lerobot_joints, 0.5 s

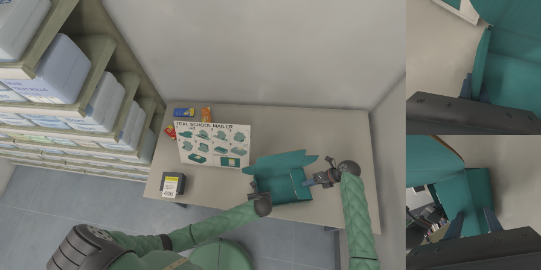R joints 28 32 -39 78 82 -95 -13, 704 -225 85, -40 53 -75, 45 -59 -66, 46. L joints -1 2 -40 101 -25 -92 75, 559 -25 24, 36 27 -89, 61 -80 0, 9. Torso joints 939. Base. Camera 324 -118 1325, 27 36 -89, 50 -84 -19
{"right_j1.pos": 28.4, "right_j2.pos": 32.4, "right_j3.pos": -38.6, "right_j4.pos": 78.5, "right_j5.pos": 82.0, "right_j6.pos": -95.5, "right_j7.pos": -12.8, "right_grip.pos": 42, "left_j1.pos": -0.6, "left_j2.pos": 2.2, "left_j3.pos": -39.6, "left_j4.pos": 101.3, "left_j5.pos": -25.1, "left_j6.pos": -92.1, "left_j7.pos": 74.5, "left_grip.pos": 8, "t1.pos": 939.5, "forward.pos": 0.0, "left.pos": 0.0, "turn_left.pos": 0.0}

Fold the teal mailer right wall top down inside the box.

{"right_j1.pos": 20.1, "right_j2.pos": 37.4, "right_j3.pos": -43.2, "right_j4.pos": 96.8, "right_j5.pos": 47.7, "right_j6.pos": -69.3, "right_j7.pos": -0.9, "right_grip.pos": 42, "left_j1.pos": -0.5, "left_j2.pos": 2.0, "left_j3.pos": -39.6, "left_j4.pos": 101.2, "left_j5.pos": -25.2, "left_j6.pos": -91.9, "left_j7.pos": 74.7, "left_grip.pos": 0, "t1.pos": 939.3, "forward.pos": 0.0, "left.pos": 0.0, "turn_left.pos": 0.0}
